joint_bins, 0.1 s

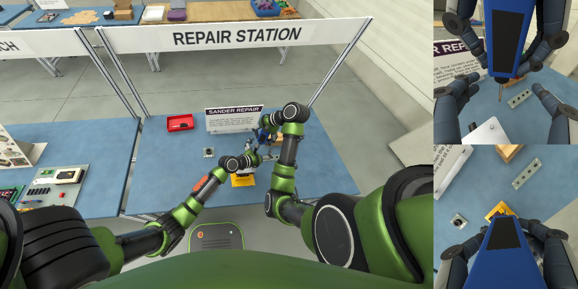R joints 14 13 117 38 -107 132, 520 -267 299, 0 0 -100, -61 -80 0, 35, tips 0 -27 144, 12 25 146, -12 25 146. L joints -45 5 94 55 -41 47, 499 -260 264, 75 -57 -34, -61 -80 1, 89, tips 0 54 146, 12 -52 147, -12 -53 147. Torso joints 813. Base. Head -4 58. Camera 104 -7 944, 53 -4 -85, -7 -100 0

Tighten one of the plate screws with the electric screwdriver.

128 127 129 128 128 128 40 128 128 128 128 128 128 128 128 128 127 121 139 124 127 133 182 128 128 128 128 128 128 128 128 128 128 128 128 128 128 128
